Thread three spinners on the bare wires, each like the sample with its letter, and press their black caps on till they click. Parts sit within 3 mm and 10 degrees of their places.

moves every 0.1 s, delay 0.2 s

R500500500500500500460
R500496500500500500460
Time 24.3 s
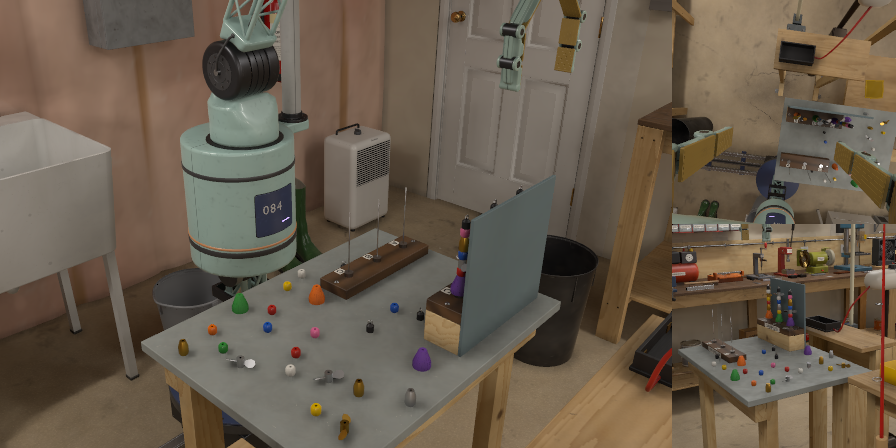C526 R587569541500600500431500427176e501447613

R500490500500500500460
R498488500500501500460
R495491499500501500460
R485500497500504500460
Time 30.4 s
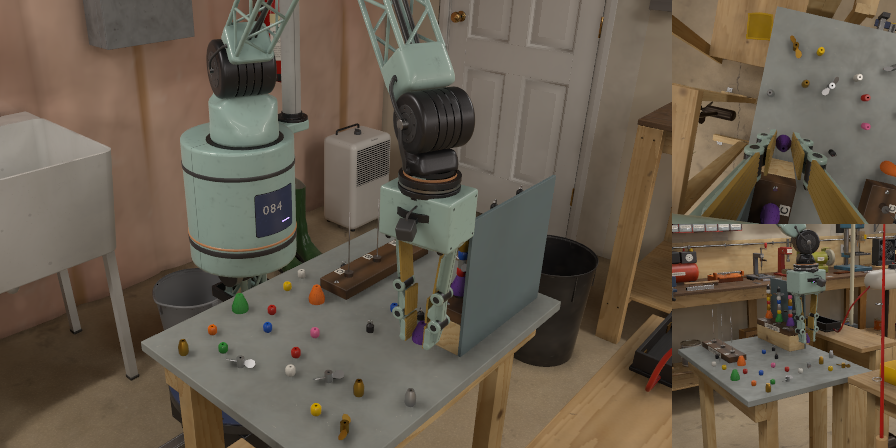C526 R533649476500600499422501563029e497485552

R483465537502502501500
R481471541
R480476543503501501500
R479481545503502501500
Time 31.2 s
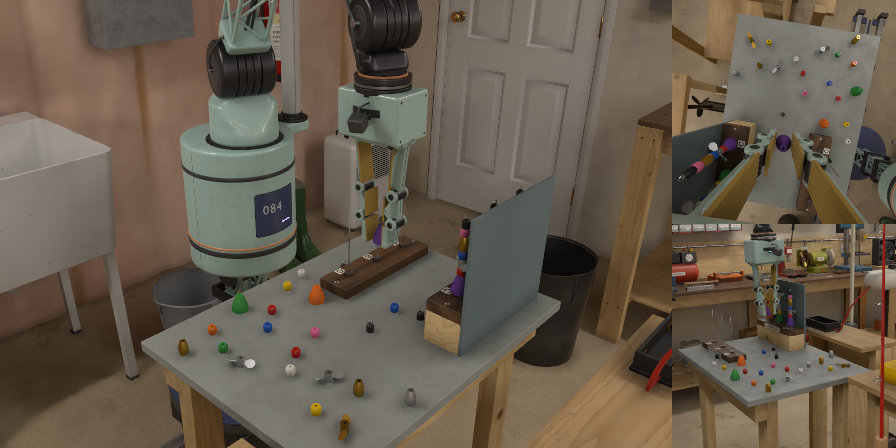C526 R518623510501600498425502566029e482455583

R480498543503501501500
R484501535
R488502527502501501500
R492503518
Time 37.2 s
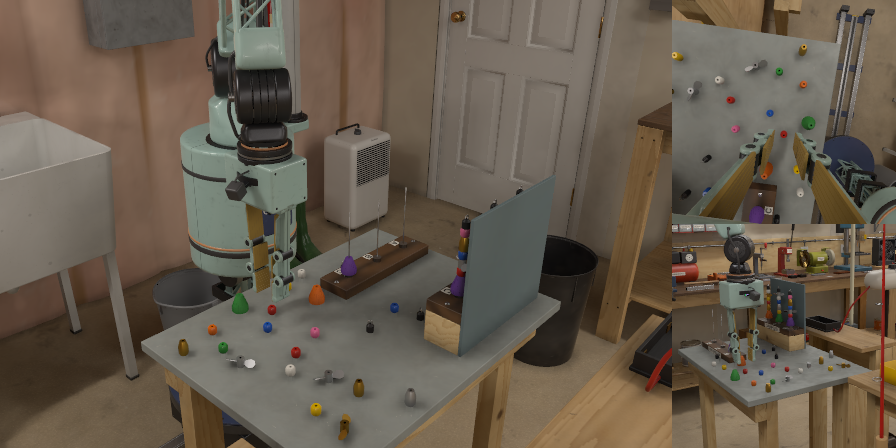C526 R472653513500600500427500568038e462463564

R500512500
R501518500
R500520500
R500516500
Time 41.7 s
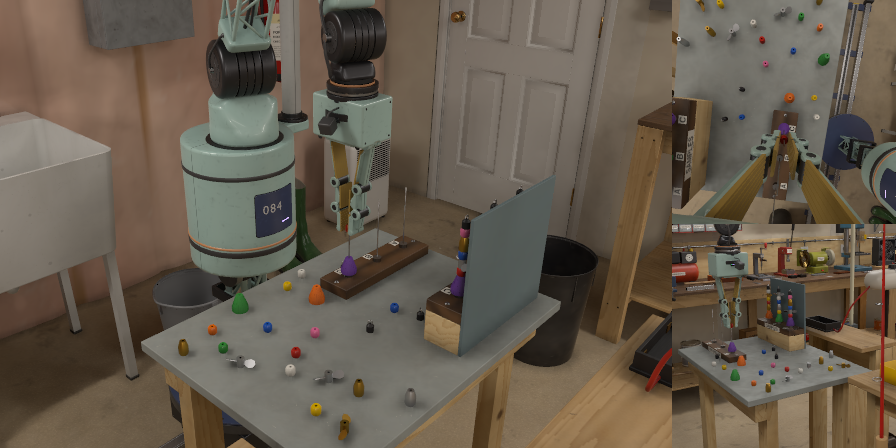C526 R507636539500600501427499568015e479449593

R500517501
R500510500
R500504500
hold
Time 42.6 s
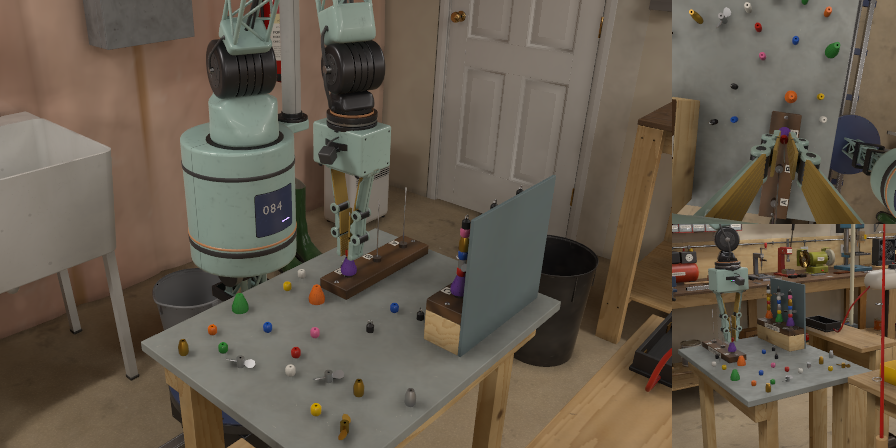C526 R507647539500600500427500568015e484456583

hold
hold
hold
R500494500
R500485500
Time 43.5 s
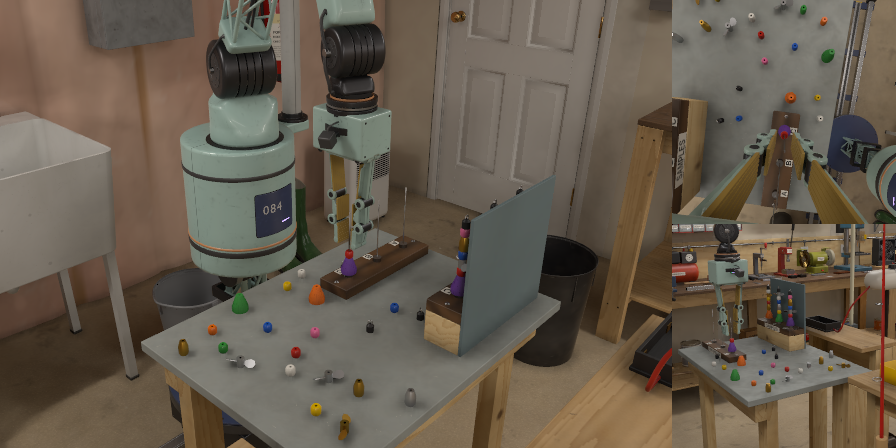C526 R507638538500600500427500568030e481452588

R498458483501502501500
R497469472501504501500
R496486459501506500500
R495499451500508500500
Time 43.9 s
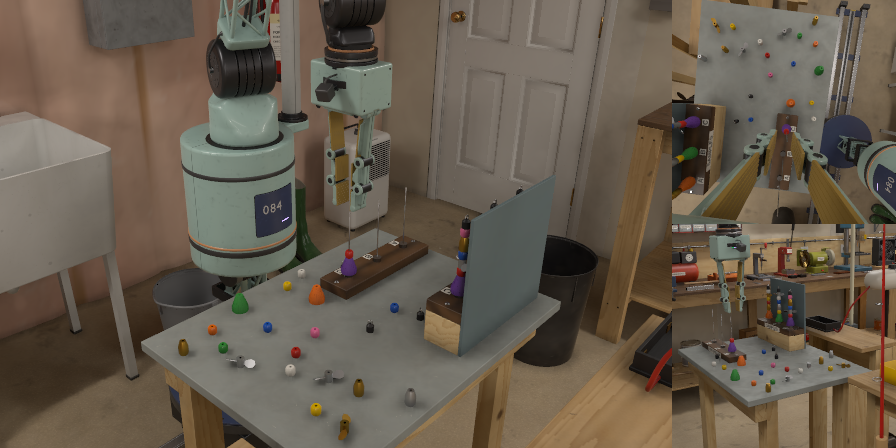C526 R506618533500600499429500570030e473443602

R495511447500509500500
R494518449500510501500
R493524450499510501500
R494527451498509500500
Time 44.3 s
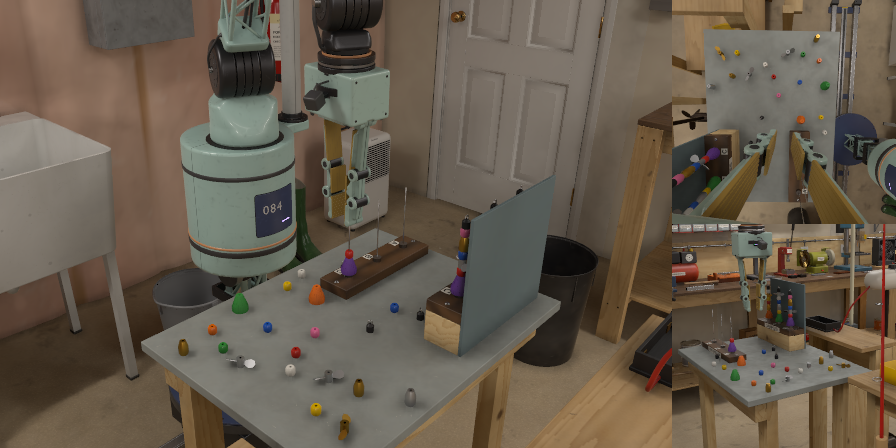C526 R504618513500600502438499578030e473448591

R495530453497509500500
R495532455497510500500
R495533456497510500500
R494534457497509500500
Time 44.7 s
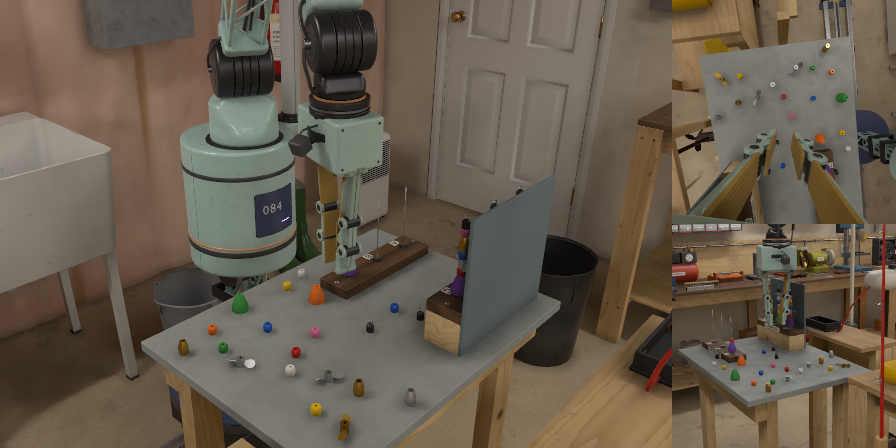C526 R501630492500600502450498586030e474460571

R495534461497508500500
R496533465497508500500
R496528472497507500500
R497523478498505500500
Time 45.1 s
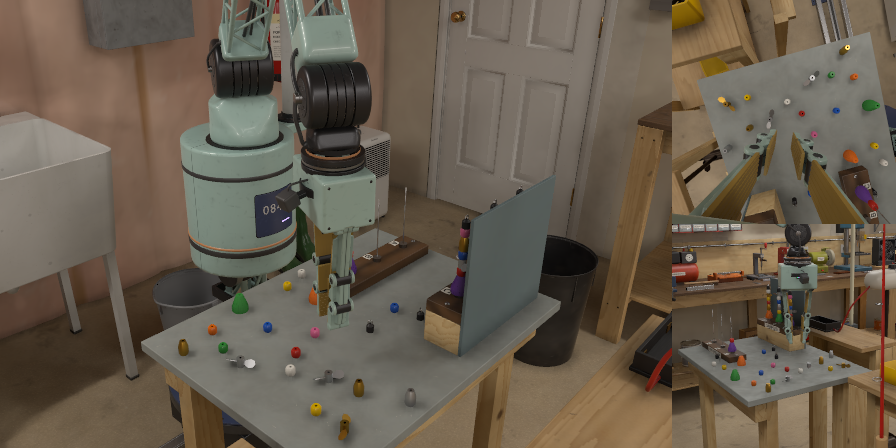C526 R499644474500600502462498592030e475475554

R499515486498503500500
R500510492
R500504497
hold
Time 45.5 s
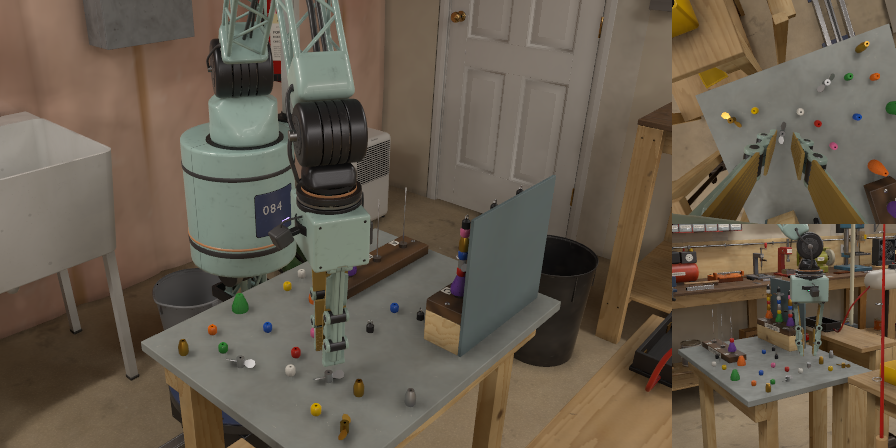C526 R498653466500600502468498595030e476484545

hold
hold
R500506500
R500512500
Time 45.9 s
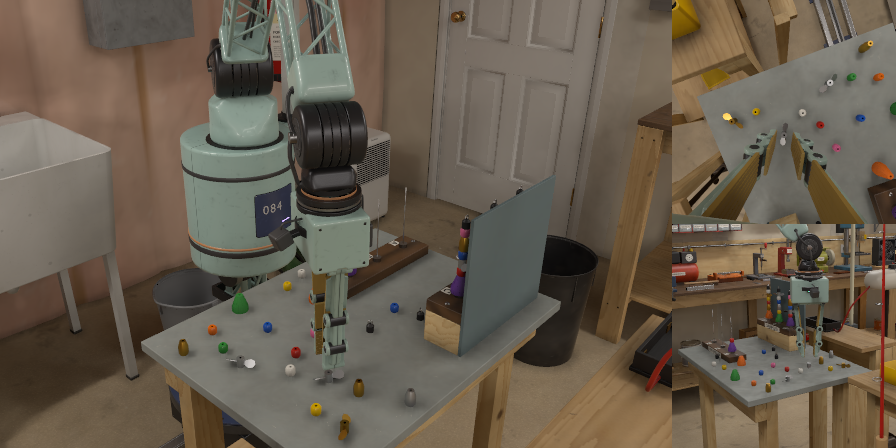C526 R498653465500600500468500595030e476485544

R500519500
R500521500
R500517500
R500510500
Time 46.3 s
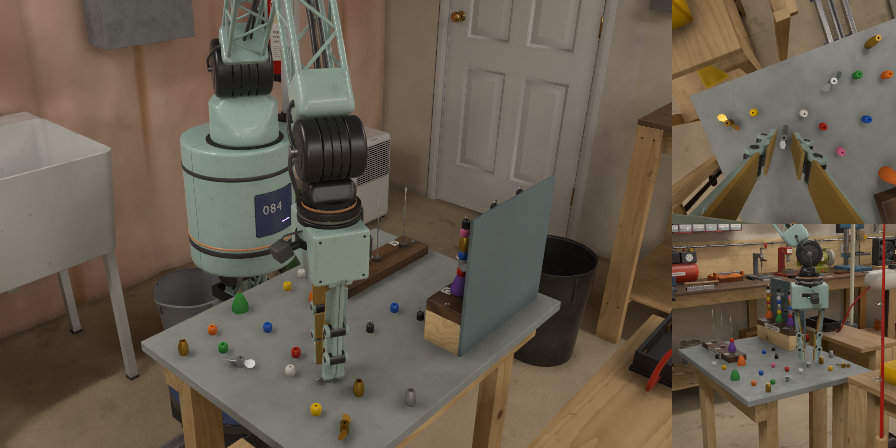C526 R498659465500600501468499595030e476487542

hold
R500502500
hold
hold
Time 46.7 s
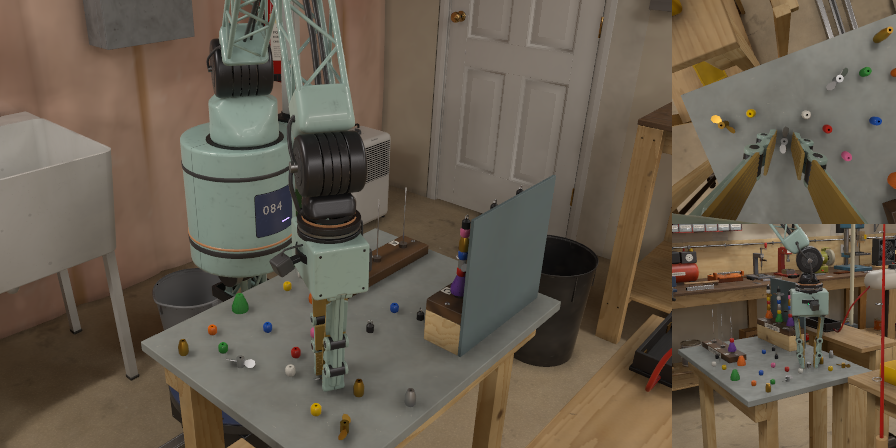C526 R498663465500600500468500595030e477490540

R500500500500500500479
hold
hold
hold
hold
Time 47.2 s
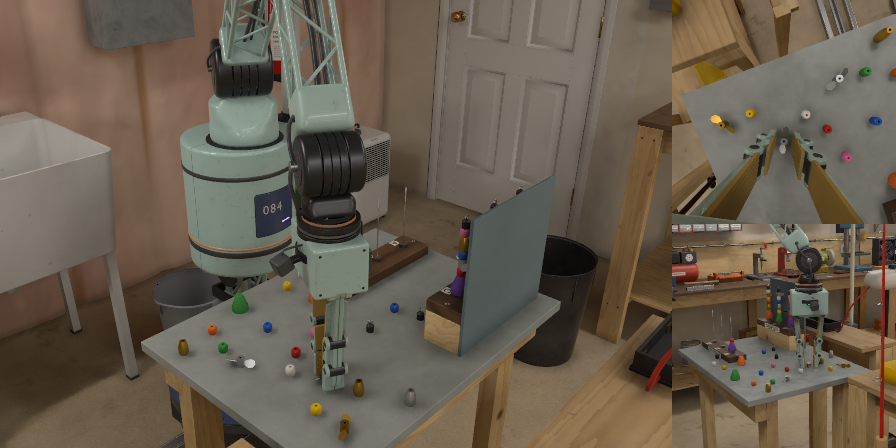C526 R498663465500600500468500595026e477490540

hold
hold
R500500500500500500496
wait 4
R500493500
R500486503
R501477513500497500500
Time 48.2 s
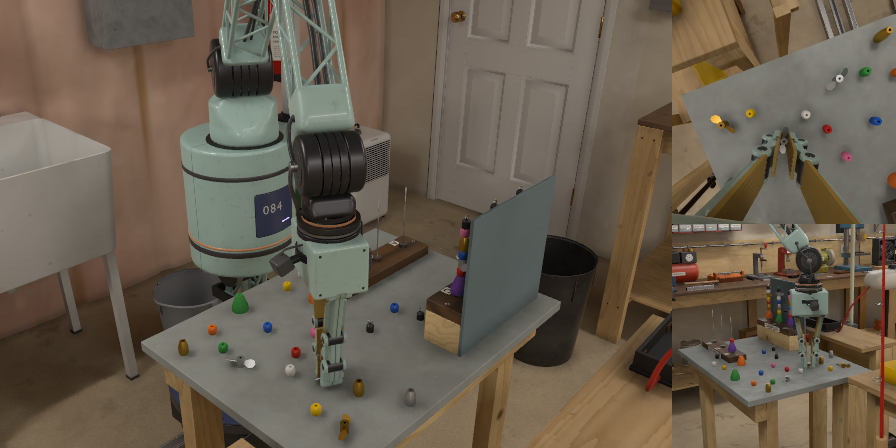C526 R498663465500600500468500595012e477490540

R503471523500494500500
R504467533500493501500
R505469540501492501500
R505472544502491501500
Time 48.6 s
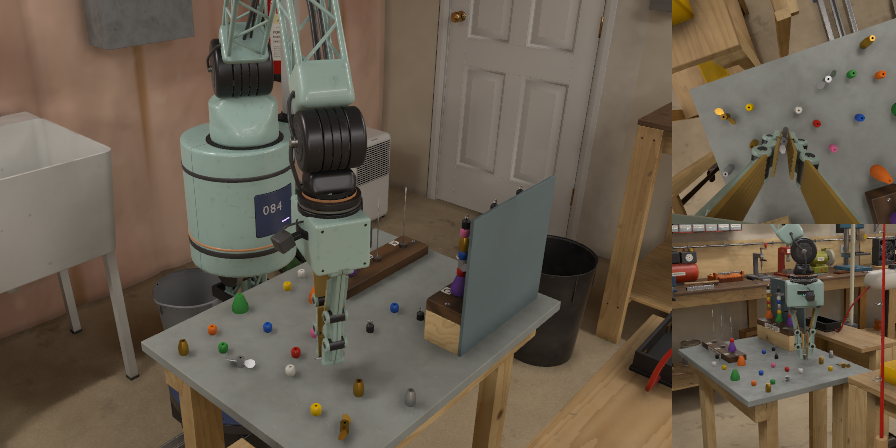C526 R499654470500600499464501593012e476482547

R505473545503491500500
R505475546503491500500
R504477546503491500500
R505478547503491500500
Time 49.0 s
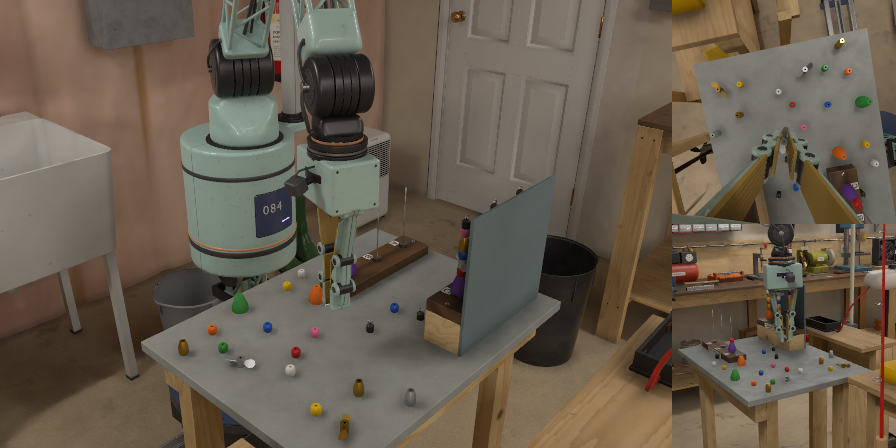C526 R501641489500600498452502588012e477467563

R506478547503491501500
R506479548502491501500
R505481548502491500500
R504483545503492500500
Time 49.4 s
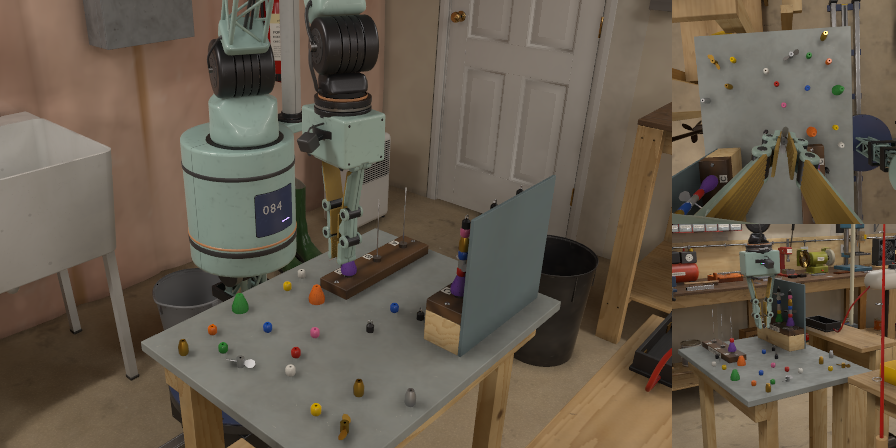C526 R504631510500600498440502580012e476455580

R504486541503493500500
R504491534503494500500
R503495527502495500500
R503499517502497500500
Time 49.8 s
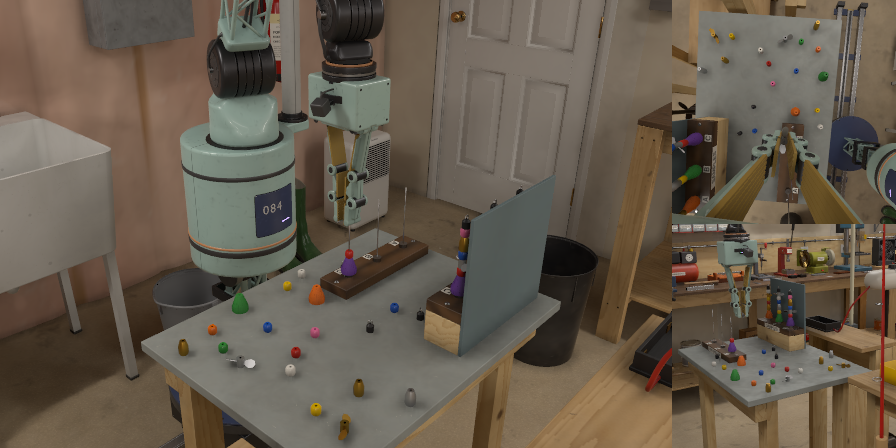C526 R506623529500600498431501572012e475446597

R502501510
R500501504
hold
R500500500
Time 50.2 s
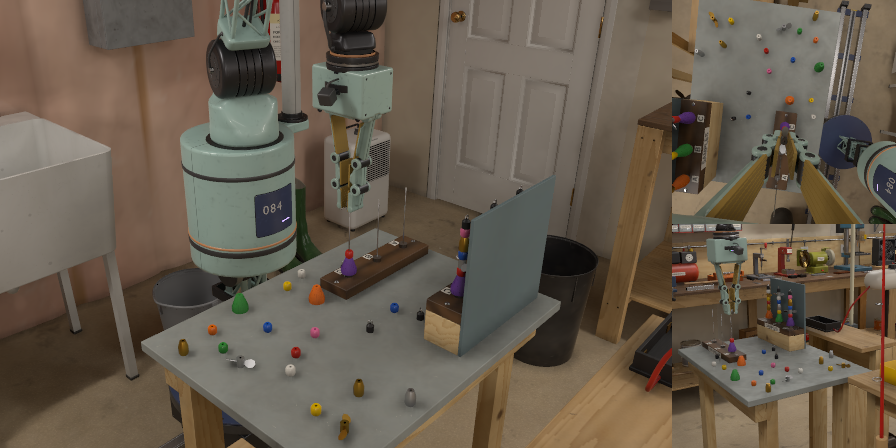C526 R507622538500600499427501568012e474443602

hold
hold
R500502500
R500505500
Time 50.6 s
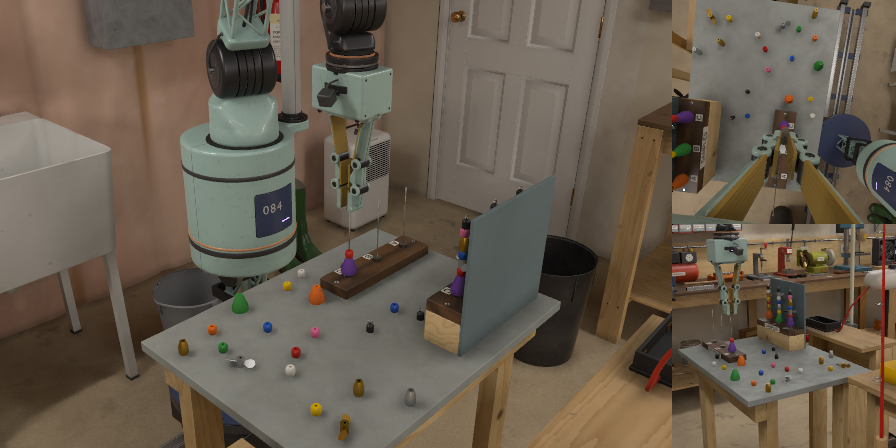C526 R507622539500600500427500569012e474444602

R500507500
R500507500
R500512500
R500519500
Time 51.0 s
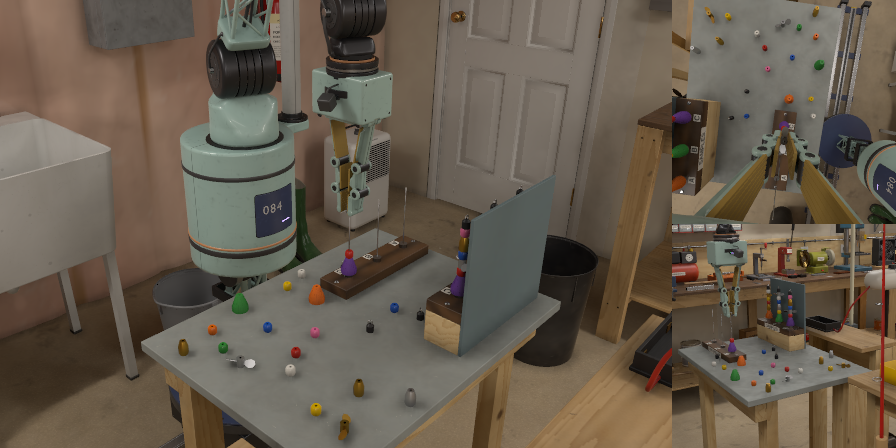C526 R507625538500600500427500569012e475444600

R500527500
R500530500
R500529500
R500523500
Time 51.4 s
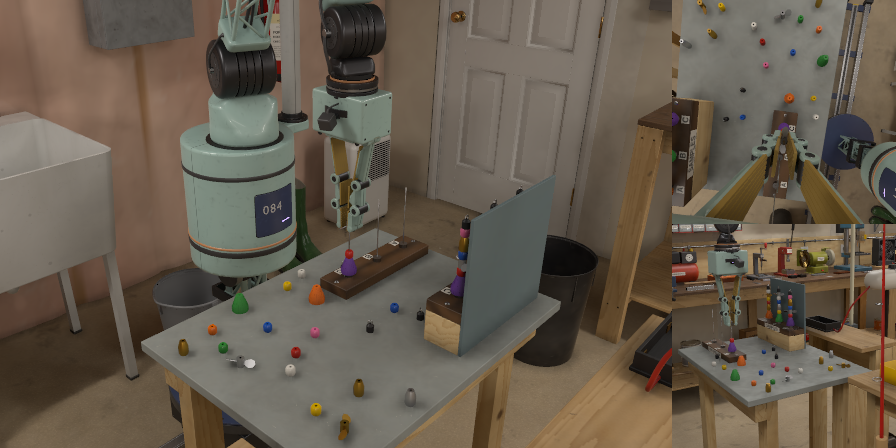C526 R507634539500600500427500569012e478448594

R500515500
R500509500
hold
R500501501
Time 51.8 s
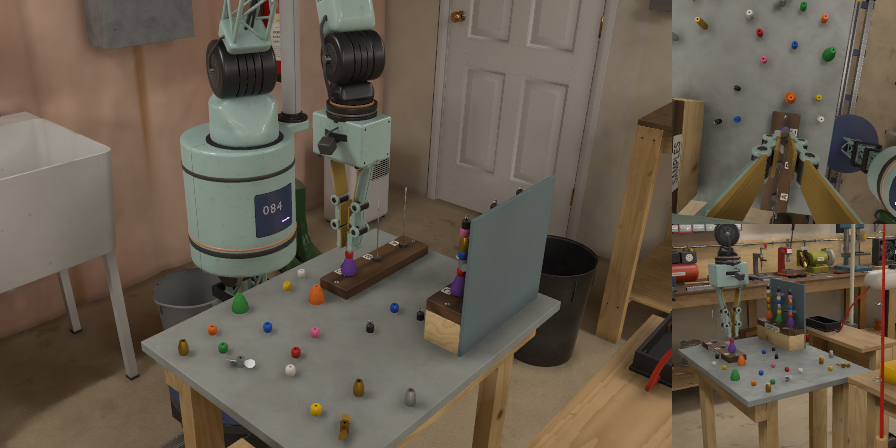C526 R507643538500600500427500569012e483453586

hold
hold
R500500499500500500517
hold
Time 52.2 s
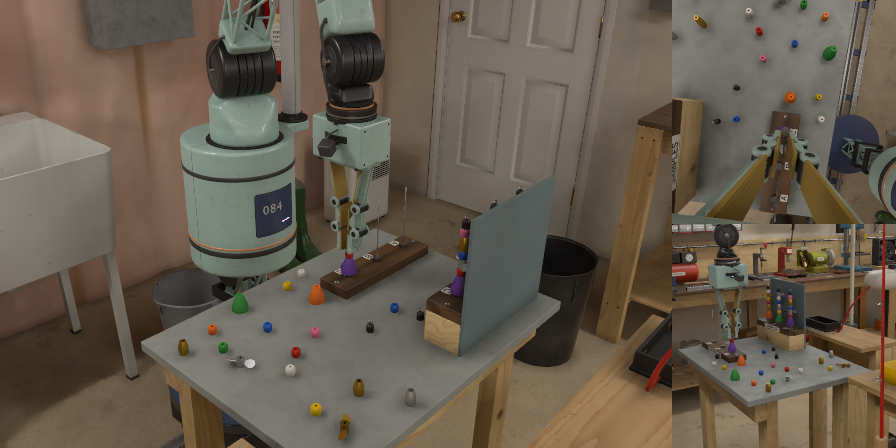C526 R507644539500600500427500569012e483454585

hold
hold
hold
hold
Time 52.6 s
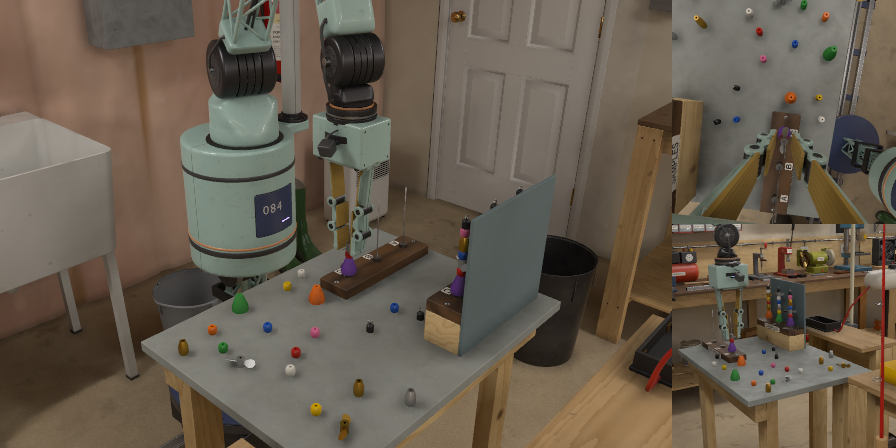C526 R507644538500600500427500569029e483454585

R500493500
R500485500
R500473501
R500464500
R501458500
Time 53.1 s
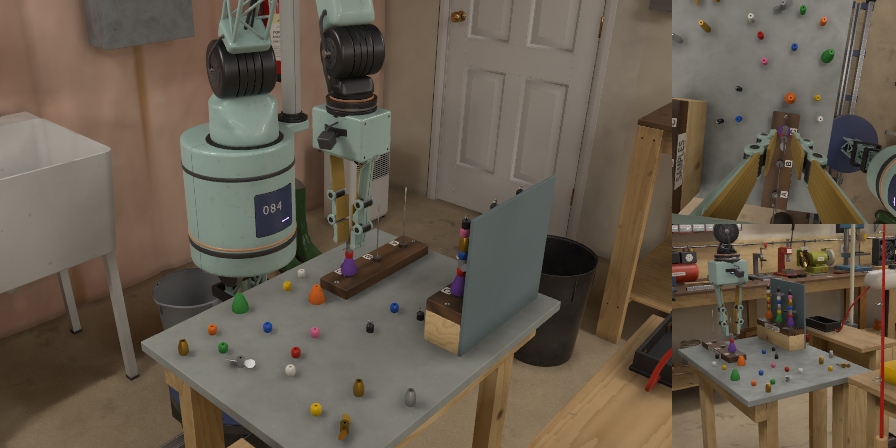C526 R507639538500600500427500569029e482452588

R502459497
R505467494
R508477491
R513494486
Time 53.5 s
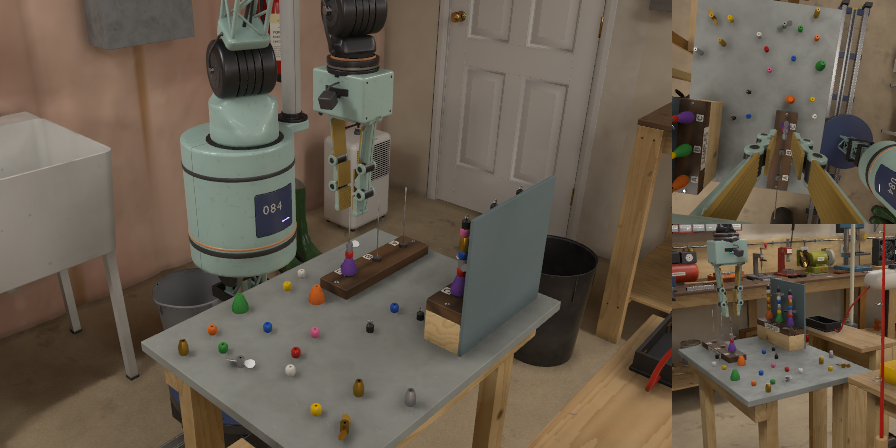C526 R508622538500600499427501569029e475444601

R517510481
R520527478
R521537477
R520542477
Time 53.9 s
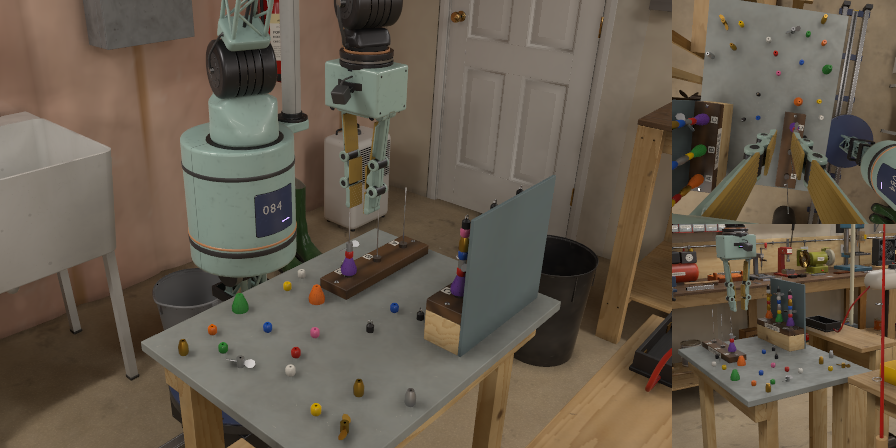C526 R514621531500600500427500569029e477445600

R518543479
R517541481
R515538484
R512531487
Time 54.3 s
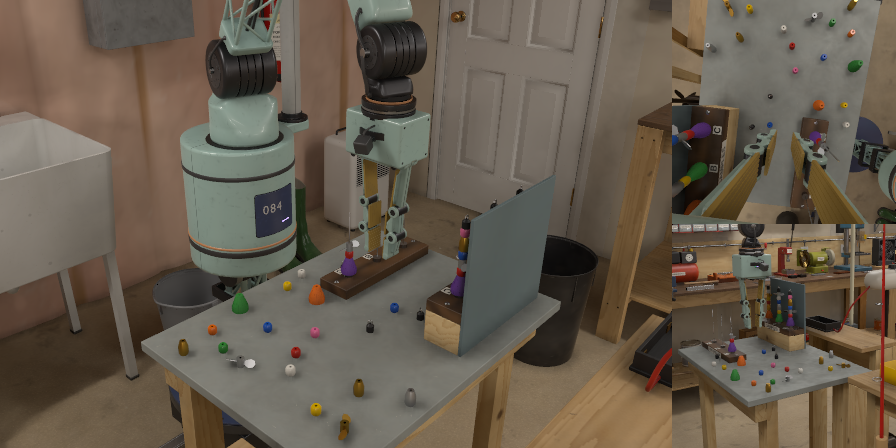C526 R522639521499600501427498569029e488457582

R509524490
R506516493
R503509496
R502504499
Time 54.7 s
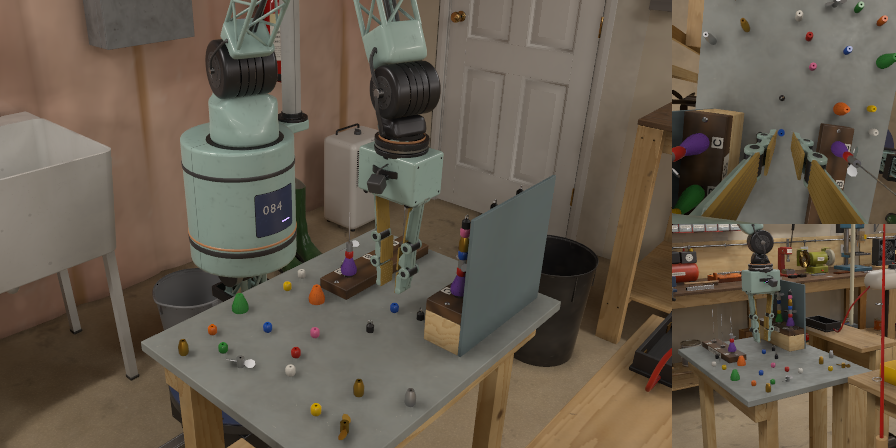C526 R527652516499600501427499569029e495467571

R501501500
hold
hold
R500505500
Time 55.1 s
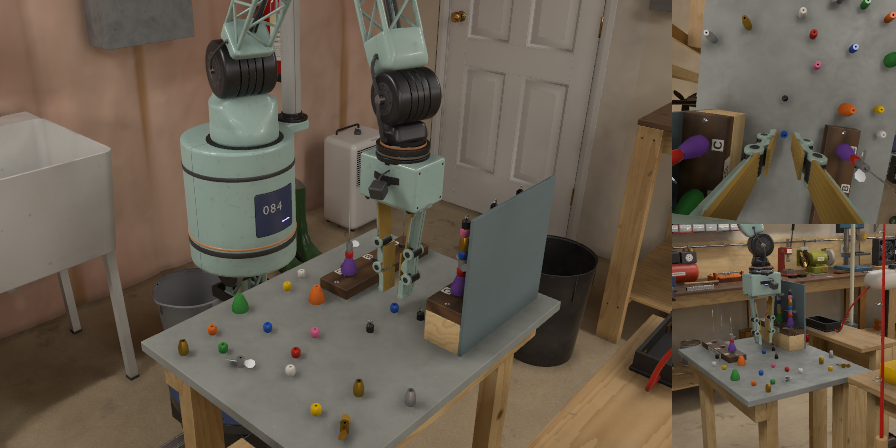C526 R528653515500600500427500569029e496469570

R500512500
R500518500
R500520500
R500517500
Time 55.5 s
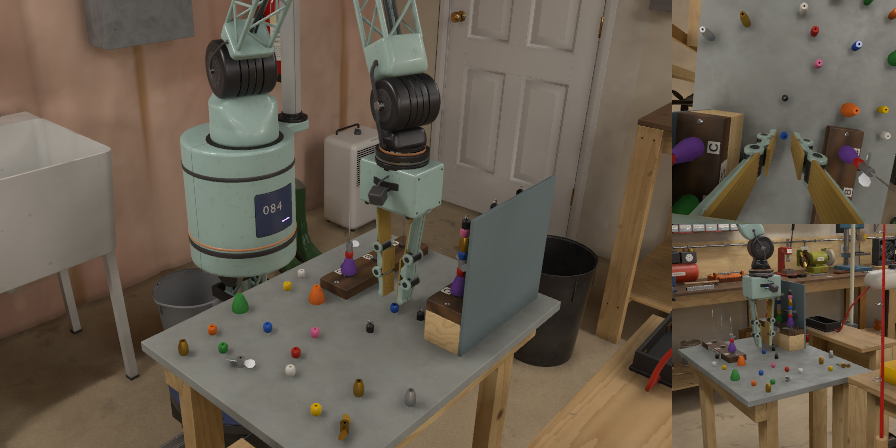C526 R528657515500600500427500569030e497470568

R500510499
R499504500
hold
R500500500
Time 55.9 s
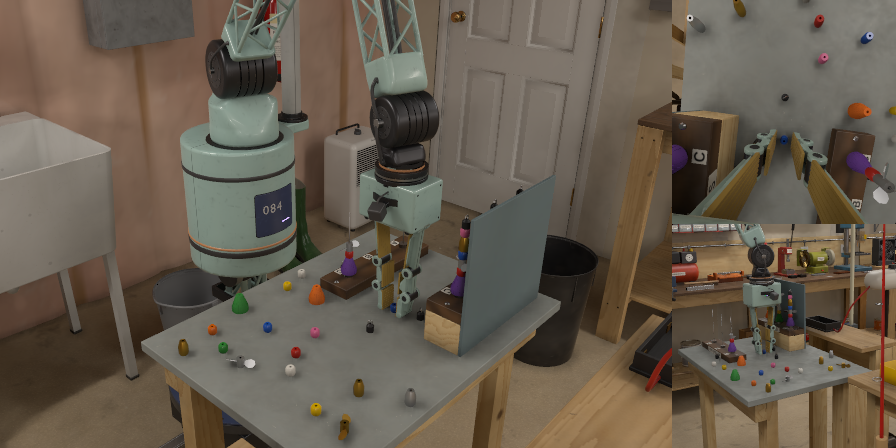C526 R528663515500600500427500569029e499475564

hold
R500500500500500500482
hold
hold
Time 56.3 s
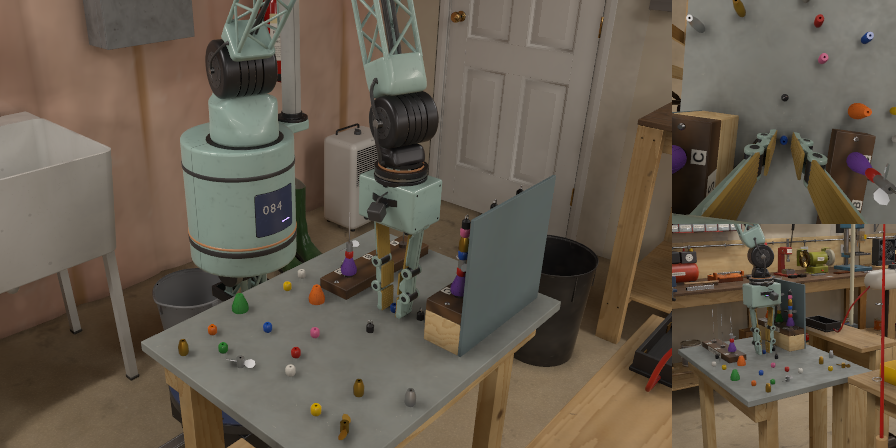C526 R527663515500600500427500569030e499475564

hold
hold
hold
R500500500500500500496
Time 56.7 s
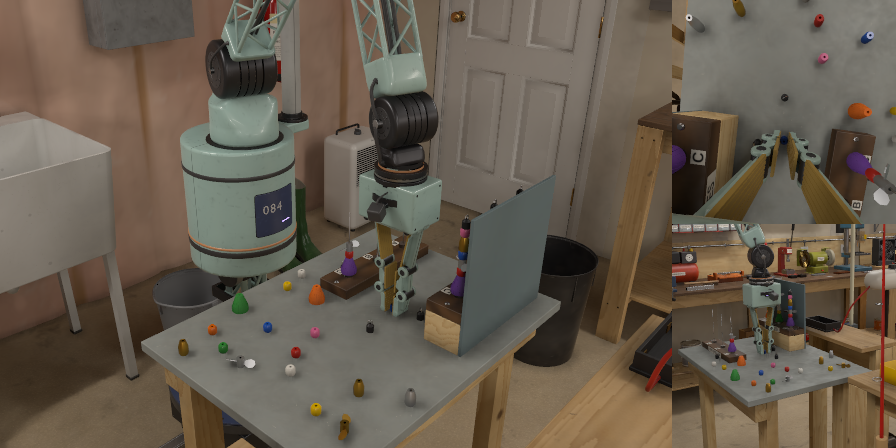C526 R527663515500600500427500569014e499475564

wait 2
R500493500
R500484501
R496471505
R493461508
R488454513
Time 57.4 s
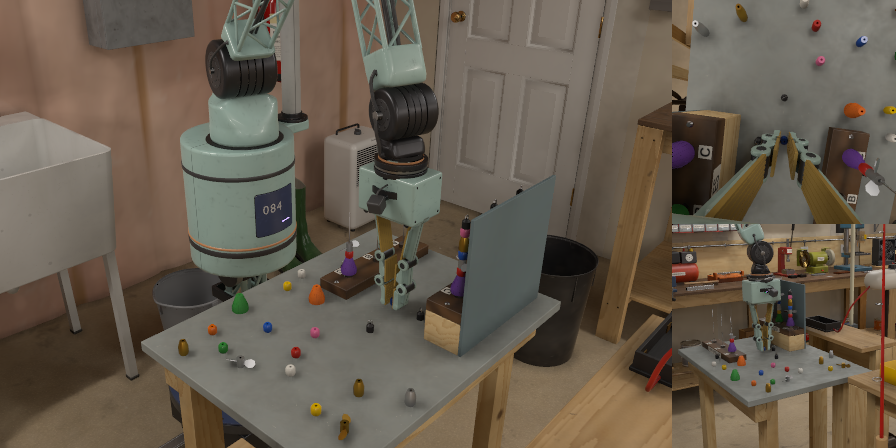C526 R527658516500600500427500569014e498473566

R484452517
R481453521
R479456523502500501500
R478463524
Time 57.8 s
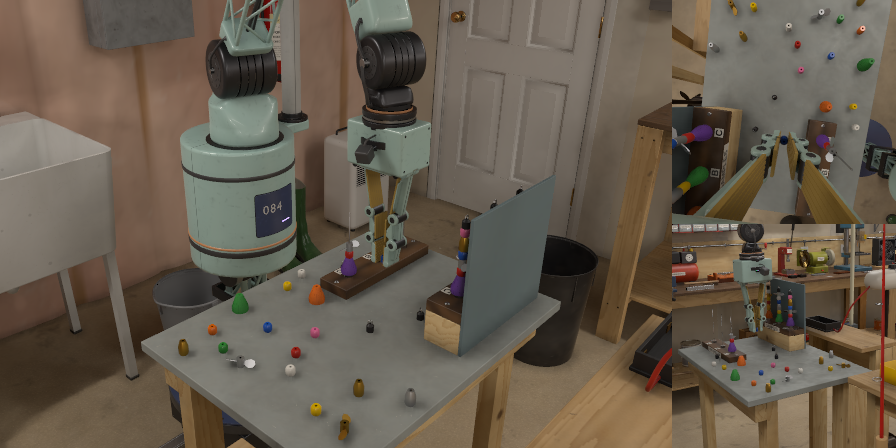C526 R522638522501600498427502569014e489459580

R477469526
R479481524
R481492521
R486500514
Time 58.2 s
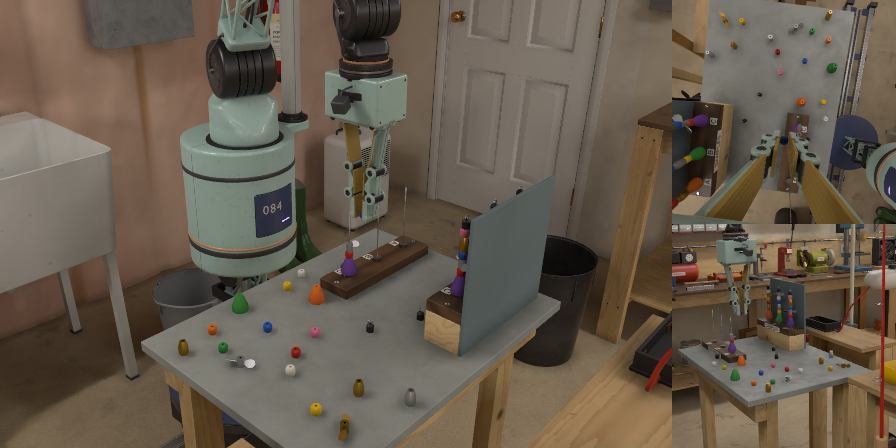C526 R512622533501600498427502569014e478446597

R492502508
R497503503
R499502501
hold
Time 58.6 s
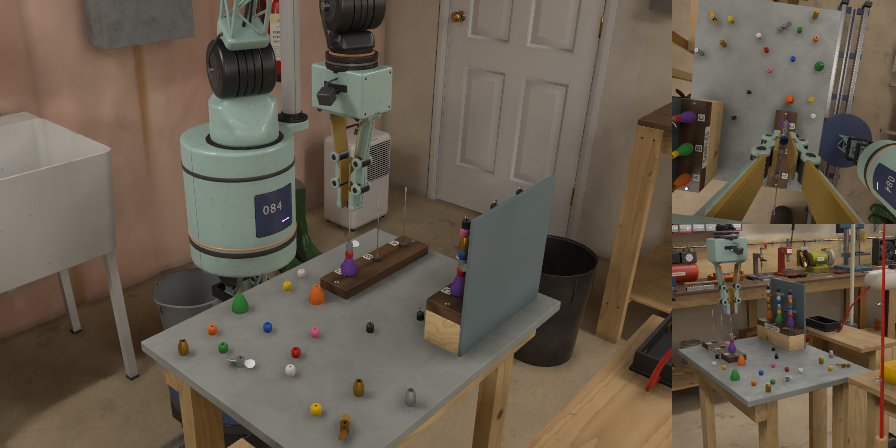C526 R507622538501600500427501569014e474443602

hold
R500502500
R500504500
R500506500
R500507500
